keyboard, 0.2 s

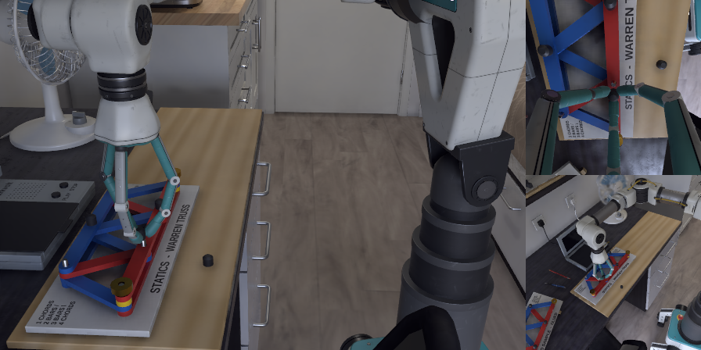R -176 427 686, 0 100 0, 81 0 -58, 10, tips 0 -11 199, 10 6 199, -10 7 199. Base. Camera 513, 0 44 90, 100 0 0

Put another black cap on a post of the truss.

> d1 f2 w5 x10
